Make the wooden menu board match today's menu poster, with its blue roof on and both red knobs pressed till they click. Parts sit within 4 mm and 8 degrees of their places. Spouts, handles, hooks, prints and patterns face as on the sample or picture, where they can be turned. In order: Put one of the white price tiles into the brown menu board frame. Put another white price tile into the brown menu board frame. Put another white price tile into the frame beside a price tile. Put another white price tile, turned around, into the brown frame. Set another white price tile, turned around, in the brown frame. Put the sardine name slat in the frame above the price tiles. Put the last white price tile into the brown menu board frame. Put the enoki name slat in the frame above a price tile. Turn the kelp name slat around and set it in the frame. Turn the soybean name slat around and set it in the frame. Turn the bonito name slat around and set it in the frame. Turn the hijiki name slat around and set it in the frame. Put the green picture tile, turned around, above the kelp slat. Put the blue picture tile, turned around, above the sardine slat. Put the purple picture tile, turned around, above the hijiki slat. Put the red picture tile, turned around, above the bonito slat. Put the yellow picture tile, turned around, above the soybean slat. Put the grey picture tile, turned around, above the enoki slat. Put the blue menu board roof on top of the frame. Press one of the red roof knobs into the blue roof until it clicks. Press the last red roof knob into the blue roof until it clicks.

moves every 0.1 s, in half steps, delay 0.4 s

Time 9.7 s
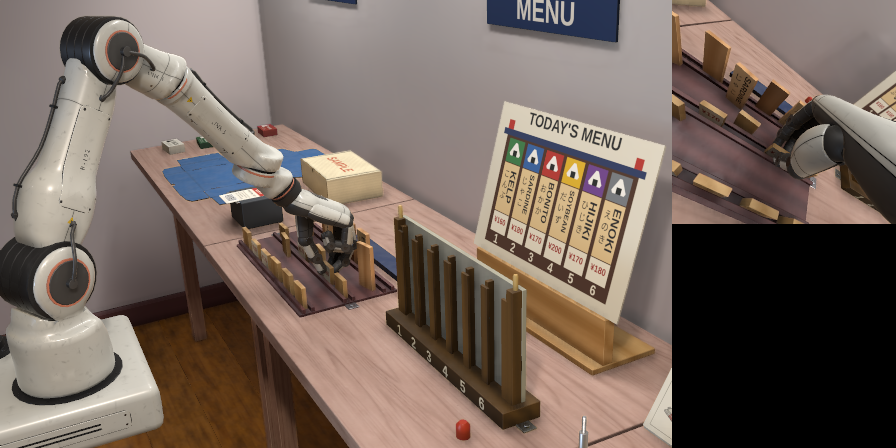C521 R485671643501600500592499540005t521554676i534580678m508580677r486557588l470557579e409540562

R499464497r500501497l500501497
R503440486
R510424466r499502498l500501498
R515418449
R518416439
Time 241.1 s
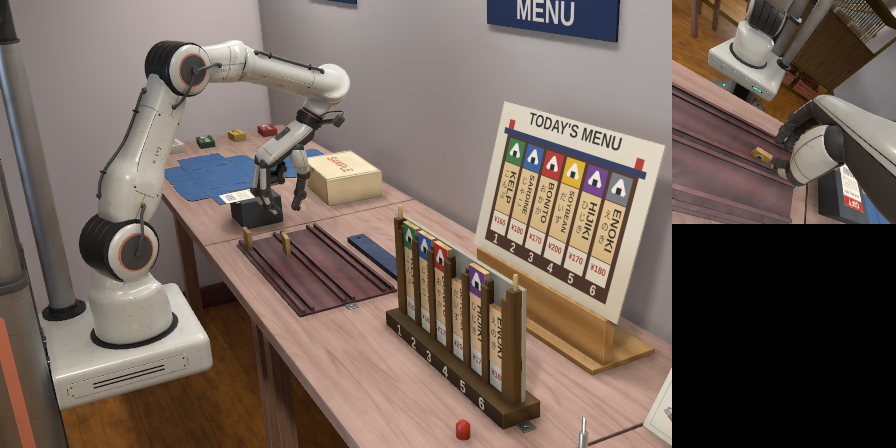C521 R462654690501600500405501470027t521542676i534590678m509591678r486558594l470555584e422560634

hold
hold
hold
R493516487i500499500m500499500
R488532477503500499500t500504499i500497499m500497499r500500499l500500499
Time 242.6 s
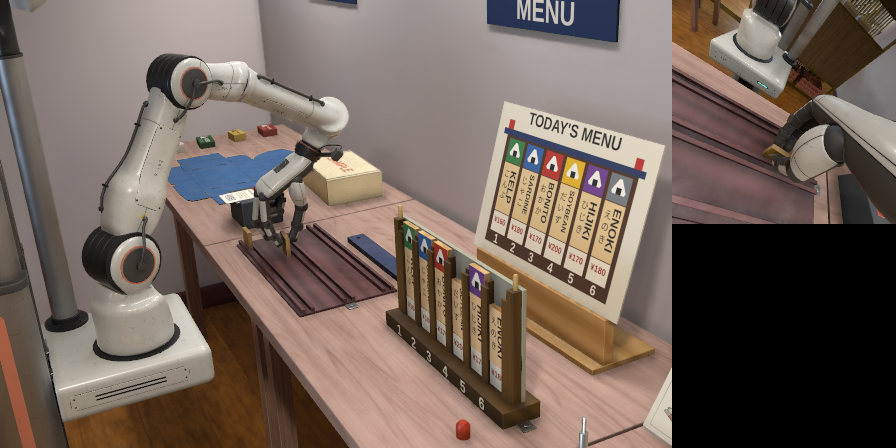C521 R460671686501600500405501470015t522548676i534584679m509585678r486557594l470556584e422567633

R499496497t500507498i499497499m500498499r500500499l500500499
R499476497t501513495i499495497m500496497r500500496l500500496
R502454492500498500500t501516494i498493497m500493496l501501496
R509444475500486500500r500500496l501501496
R518446455500472500500i498492497r500500496l501501497
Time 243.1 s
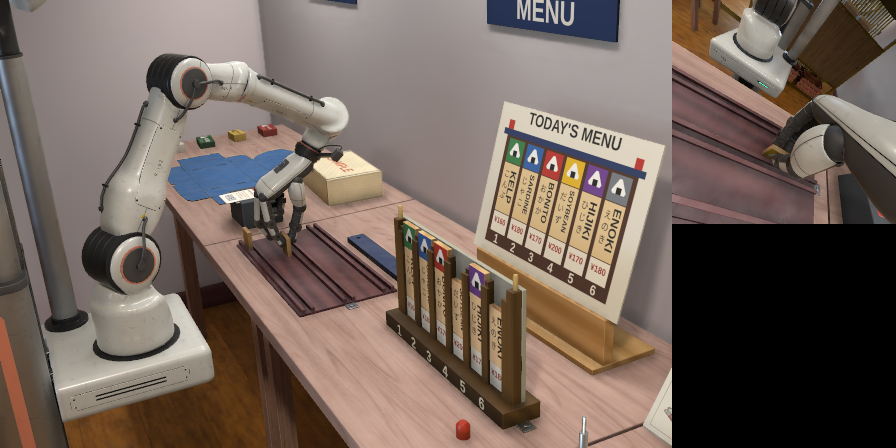C521 R460671686501600501405501470008t522550677i534578679m509580678r486557594l470556584e422567633

R524454445499466502500t501514496r500500496l501501497
R527462439497464501500r500501496l500501497
R529468440497462501500r500501496l500501497
R527468439497460501500
R527468439498462499500r499501496l500501497
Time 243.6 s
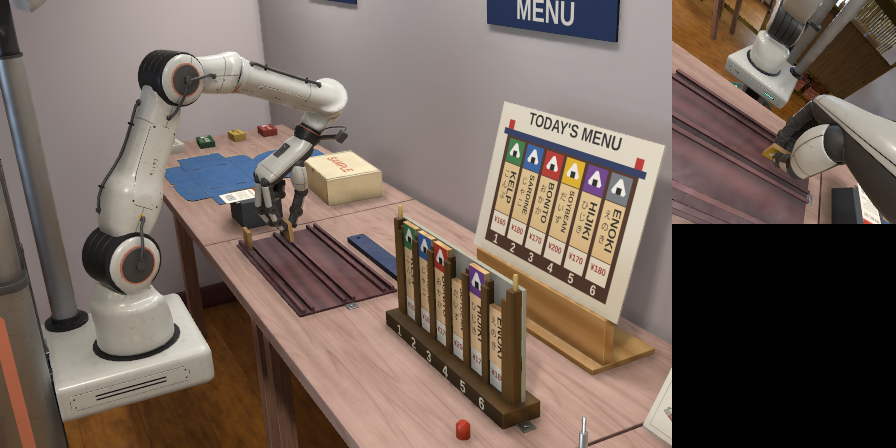C521 R463657678501600502411501454005t522553676i533578678m509579677r486557587l470557578e418563628

R525468438497462498500
R525466438496462500500
R527466439496462500500r500502499l500501499
R527468439496462500500
R527468439498462499500
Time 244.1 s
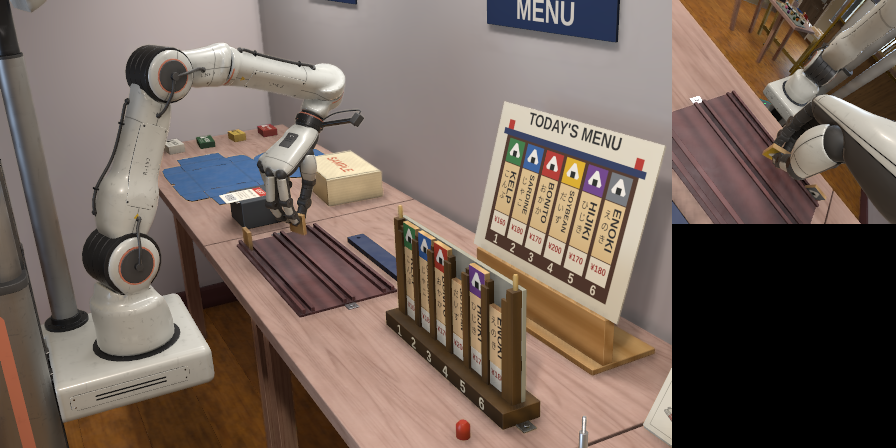C521 R470649664500600503430502428005t521552676i533578678m509579677r486558581l469559574e415561624

R527468439498462499500r499502499
R527468439498462499500
R527468439497462498500
R527466439497462498500
R526466441498462499500
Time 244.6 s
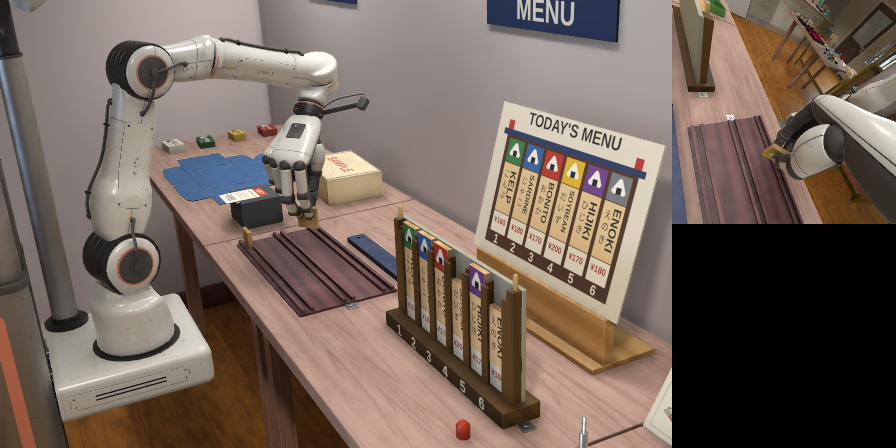C521 R477640648500600502460502408005t521552676i533578678m509579677r486560580l469560572e408557616

R526468441498462499500
R527468439497462498500
R527468439497462498500
R526468441498462499500
R527470439498460499500
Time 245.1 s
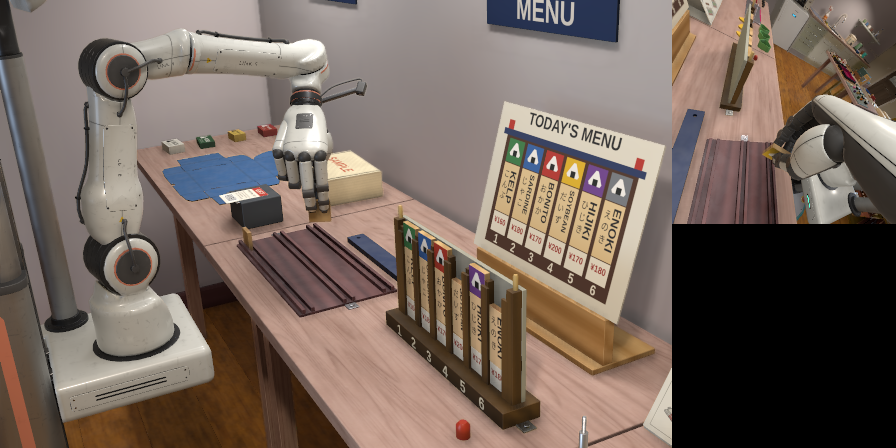C521 R485631633499600502495502400005t521552676i533578678m509579677r485561579l469560572e399554607

R529474440499462497500
R531476440499462497500
R531478440499462497500
R530478441499462497500
R531482440497462496500
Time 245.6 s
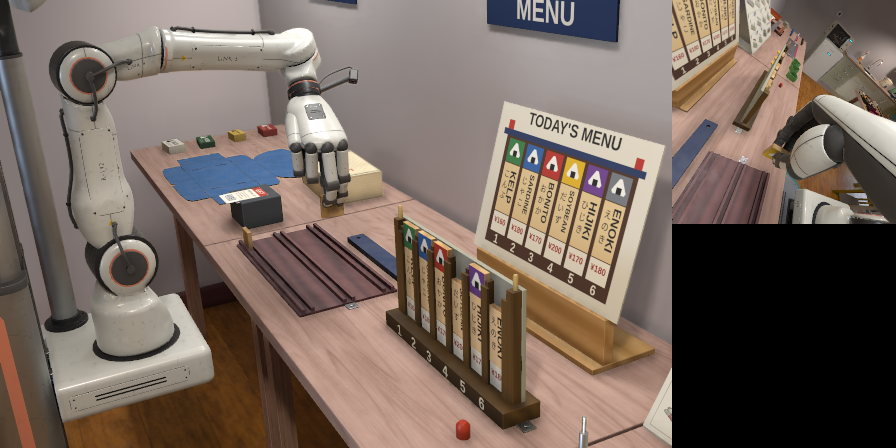C521 R493623615499600500534501406005t521552676i533578678m509579677r485561579l469560572e385554598

R533484441497462496500
R535486442500462496500
R536488440500462496500
R537490438500462496500
R539492439500462496500
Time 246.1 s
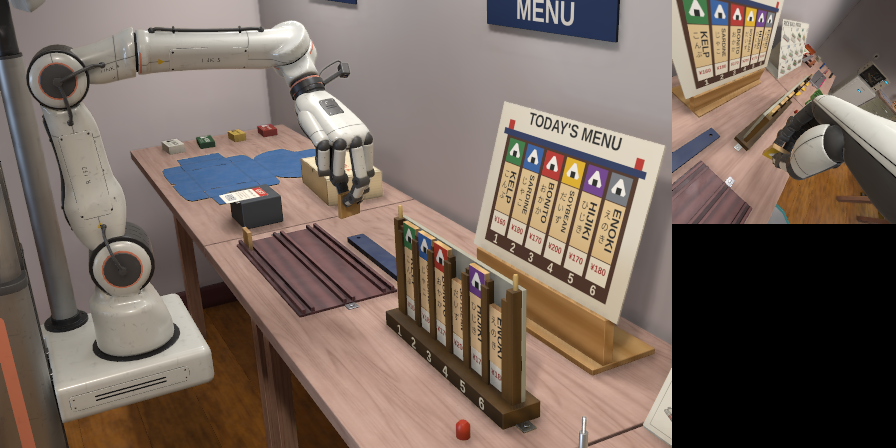C521 R501618600498600500562501422005t521552676i533578678m509579677r485561579l469560572e378554597

R539496439500464496500
R539498439497464496500
R540498440498462495500
R541500438500462496500
R541502436500464496500
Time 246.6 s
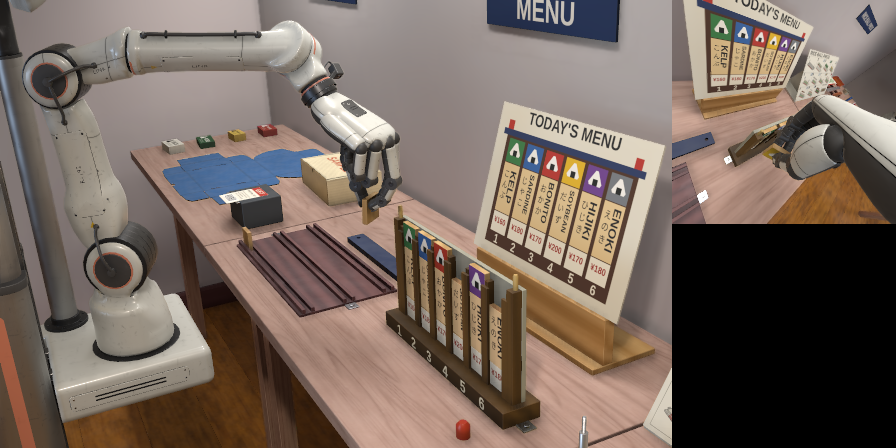C521 R512615583499600500588501452005t521552676i533578678m509579677r485561579l469560572e378554601

R541502436500462496500
R541500438500462496500
R541500438499462497500
R540502440499464497500
R541502438502464497500
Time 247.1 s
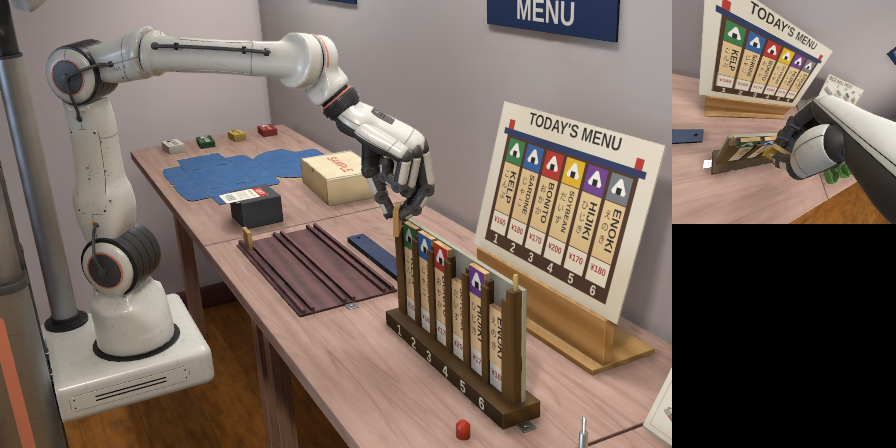C521 R522616568500600499598500482005t521552676i533578678m509579677r485561579l469560572e388554600

R544504442502464497500
R546508446501466498500
R545510461498472499500
R537510475499480497500
R520504488
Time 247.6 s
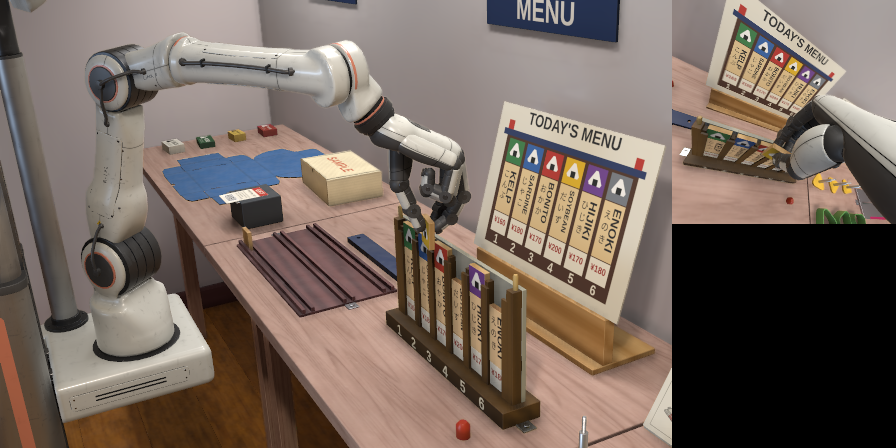C521 R533616552501600500598499518005t521552676i533578678m509579677r485561579l469560572e407556591

hold
R498498503500500500500
R496500503500500500500
Rt502514496i499493498m499493497
R499498502
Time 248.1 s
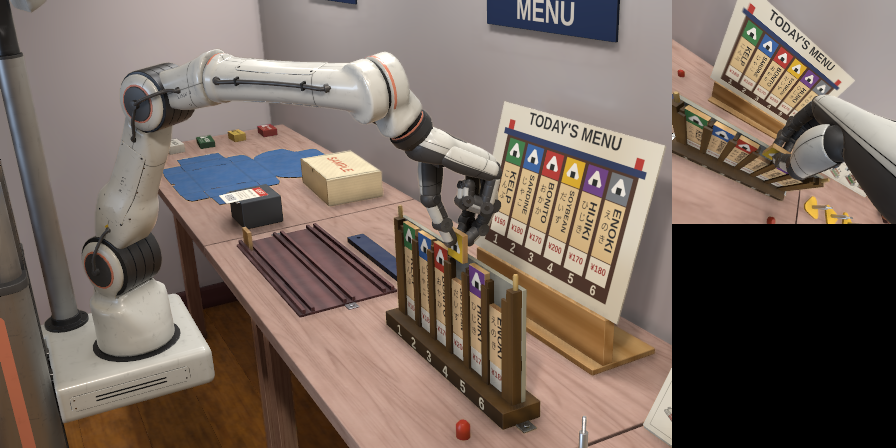C521 R543618543502600500593498536005t521553676i533578678m509579677r485561579l469560572e423563580

R502498505500498500500
R504500509500496500500
R503504506
R503508504
R499514502
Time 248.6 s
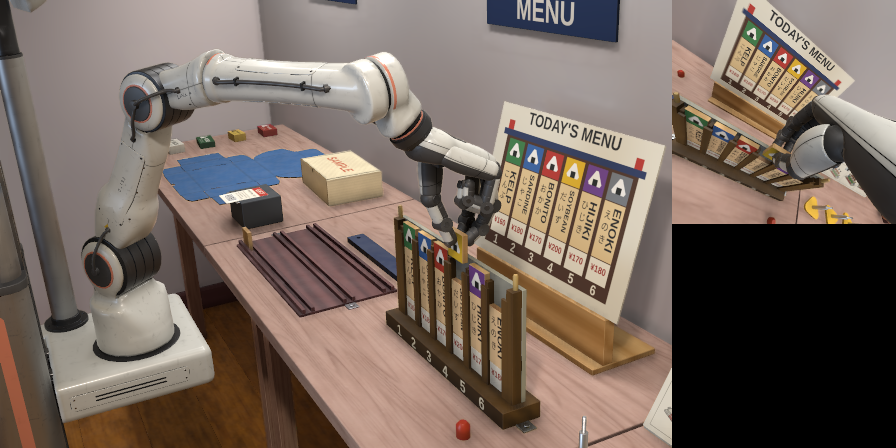C521 R543618544502600500593498536005t522553676i534578678m509579678r485561579l469560572e423563580

R496518503
R497516501
R497512501
R497508501
hold
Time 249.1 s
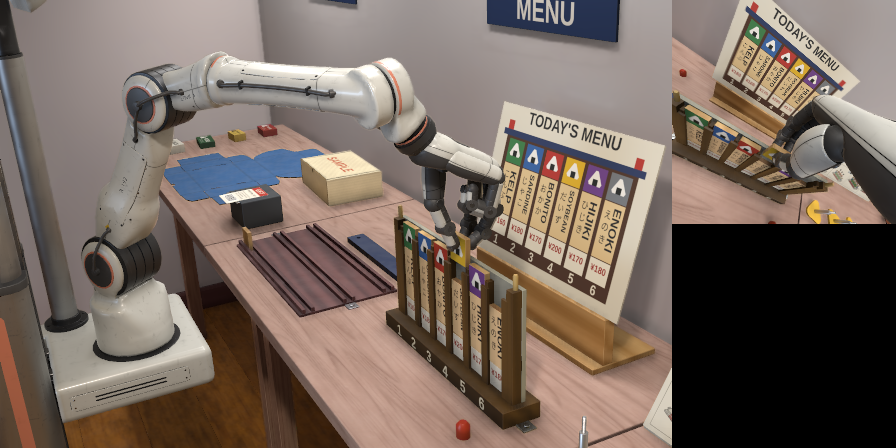C521 R544621545502600500593498538005t522553676i534578678m509579678r485561579l469560572e424564579

hold
Rt501507498i499496498m500496498
Rt500501500i500500501m500499500
R499502502t500499500i500501500m500501500
Rt500499500i500502500m500502500
Rt500499500i500503500m500503500
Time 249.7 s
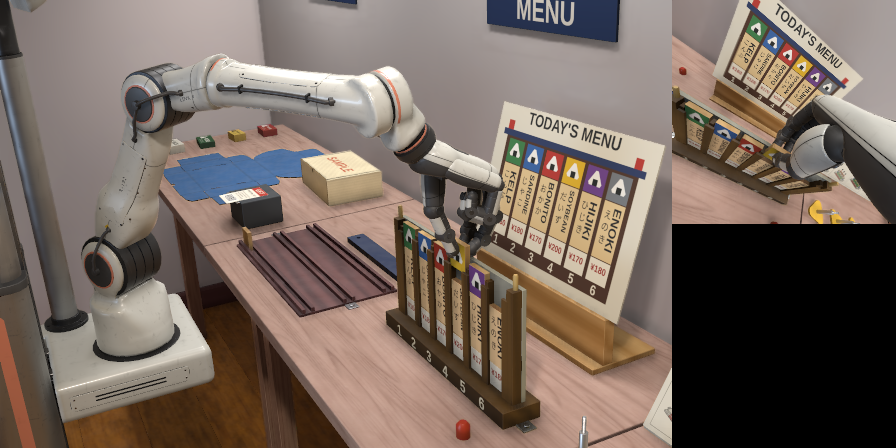C521 R544624545502600500593498538005t522553676i534578678m509579678r485561579l469560572e424563580

R498502499t500498499i500505500m500503500
Rt500492499i500511500m500510500r500498505l501497503
Rt500493500m500513501l500498503
Rm500512501r500498509l500499506
Rm500502500r500498507l501499504
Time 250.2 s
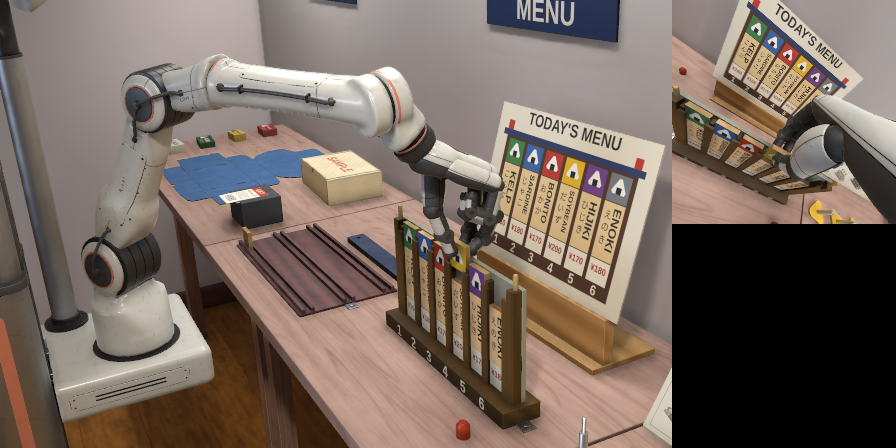C521 R544624545502600500593498538010t521550677i533580678m509581677r485561579l469560572e424563580

R499494502m500498500r500500505l502497505
R499482502m500497500r500500503l501498504
R497470501r500500503l501499504
R497464501m500499500
R497466501r500499502l500500502
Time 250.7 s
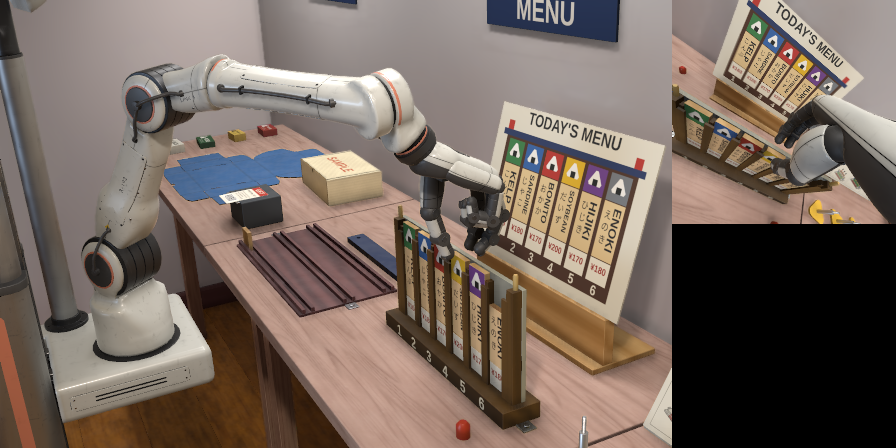C521 R544624545502600500593498538029t521542677i533591678m509594678r486558589l469557578e424563579

R497480501
R499492502
hold
hold
hold
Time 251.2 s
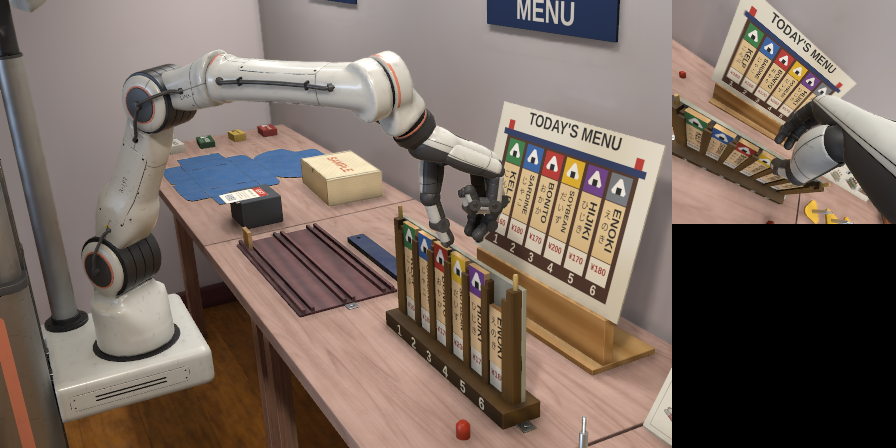C521 R544618545502600500593498538027t521542677i533591678m509591678r486557593l470555584e424564579

hold
R496498503
R495498504
hold
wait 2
B497497500
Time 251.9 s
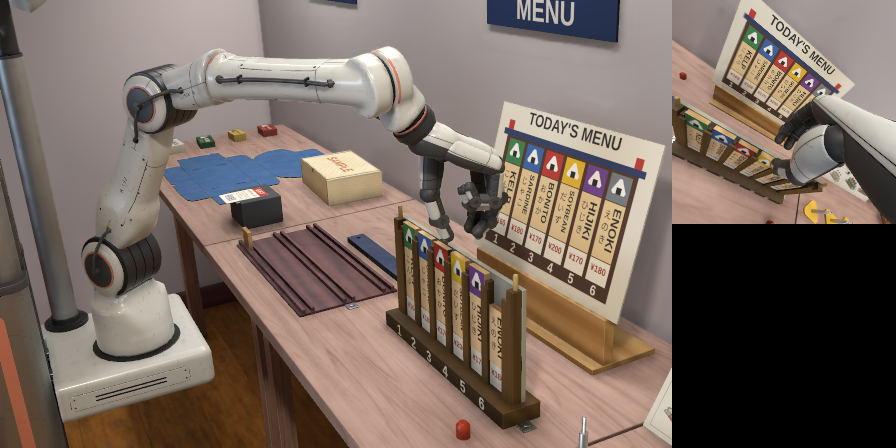C521 R544617545502600500593498538027t521542677i533591678m509591678r486557594l469555584e424564579

B489489500
B478478500
B469469500
B463463500
B462462500
B465465500
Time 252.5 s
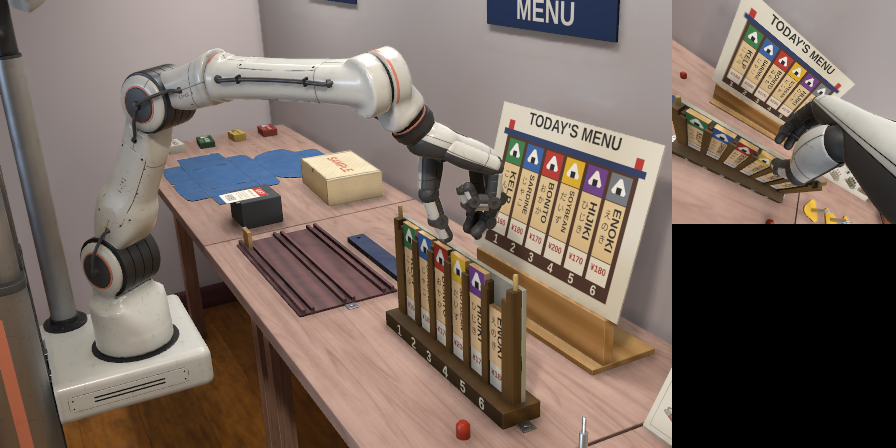C521 R543617544502600500593498538027t521542677i533591678m509591678r486557594l469555584e423563577

B472472500
B482482500
hold
hold
hold
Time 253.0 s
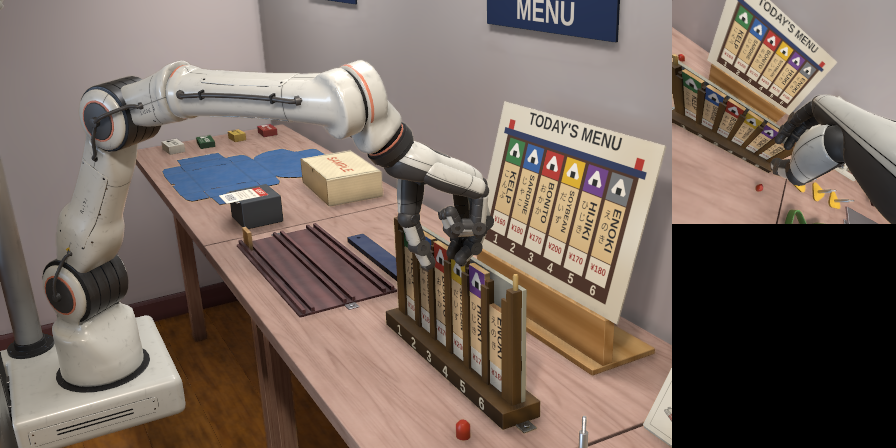C521 R533617518502600500593498538027t521542677i533591678m509591678r486557594l469555584e413563552

hold
hold
hold
hold
R489502519500508500500
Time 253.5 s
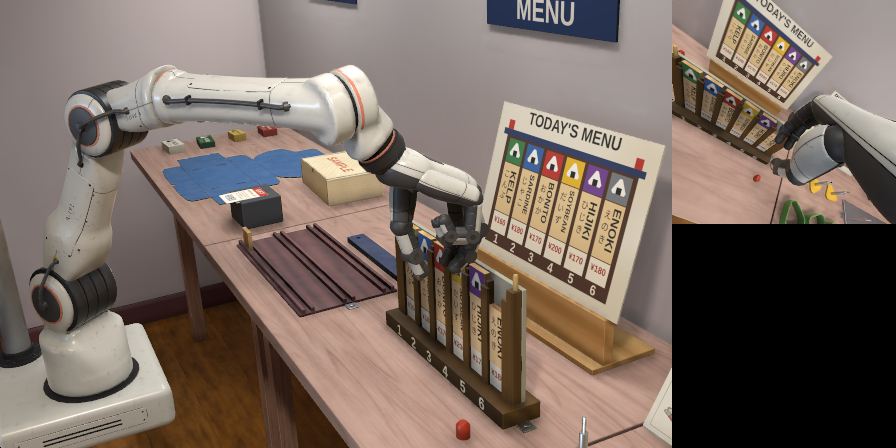C521 R530617513502600500593498538027t521542677i533591678m509591678r486557594l469555584e411563547

R479506538500518500500
R470508559500526500500
R463510571498532499500
R461514579497534501500
R459514582499536502500
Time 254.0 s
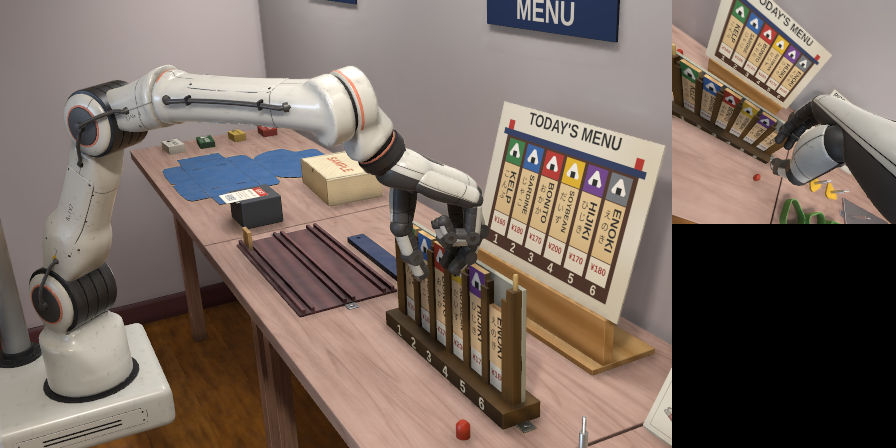C521 R530617513502600500593498535027t521542677i533591678m509591678r486557594l469555584e410562548

R459516582499536502500
R459514582500538500500
R460514581500536500500
R462514577499536502500
R461516579501536503500
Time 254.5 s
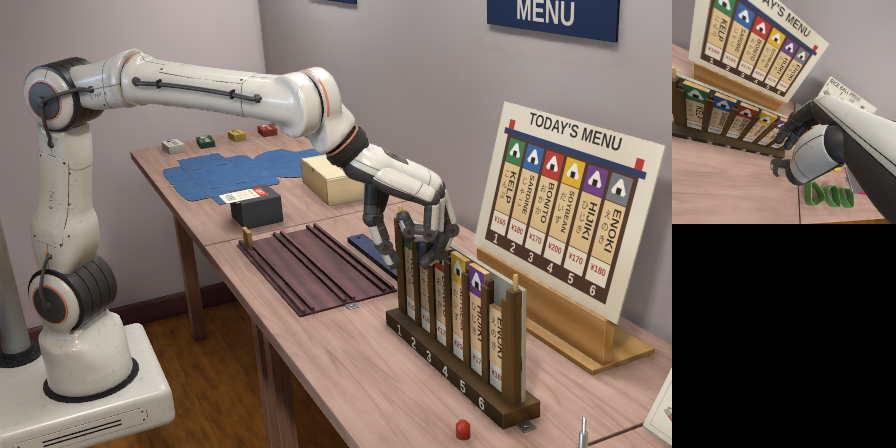C521 R521621532502600500600498506027t521542677i533591678m509591678r486557594l469555584e390555562

R461516579501536503500
R460516581501538503500
R461516579501538503500
R461516579501538503500
R462516580501536503500
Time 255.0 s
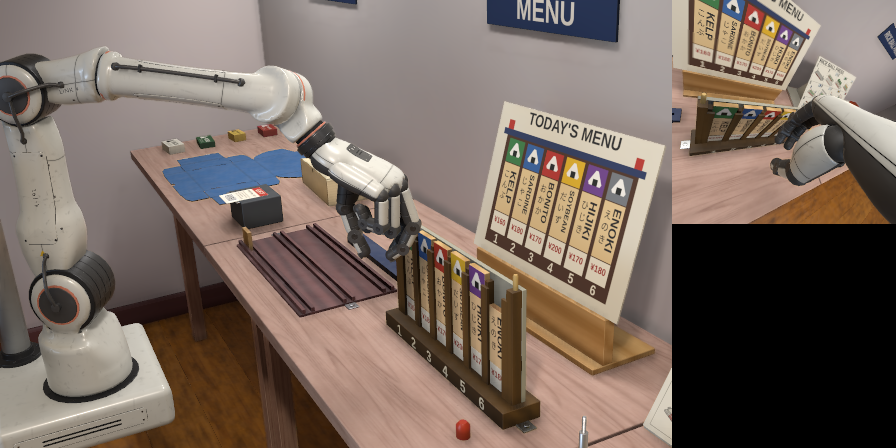C521 R510625554502600499596498472027t521542677i533591678m509591678r486557594l469555584e373554567

R462516580502536505500
R461518579502538505500
R461518579503538504500
R460518581503538504500
R460518581502538505500
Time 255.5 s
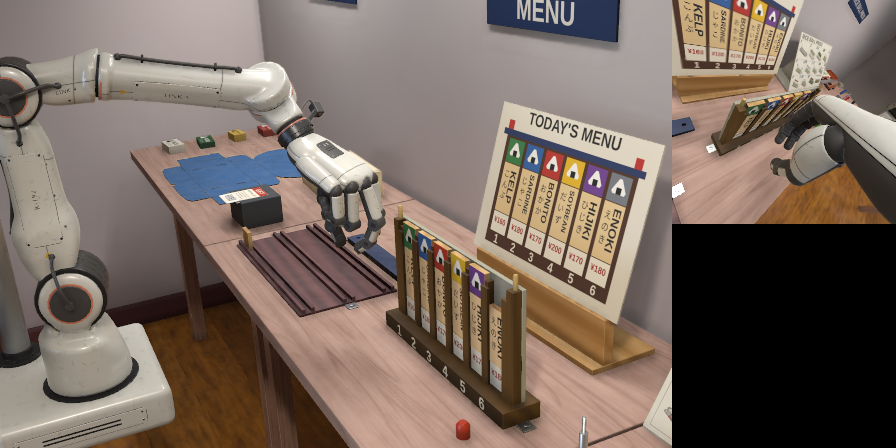C521 R499629576502600498580497440027t521542677i533591678m509591678r486557594l469555584e369554565

R460518583502538505500
R461518582502538505500
R460518581502538505500
R460520581503538504500
R460520581504538505500
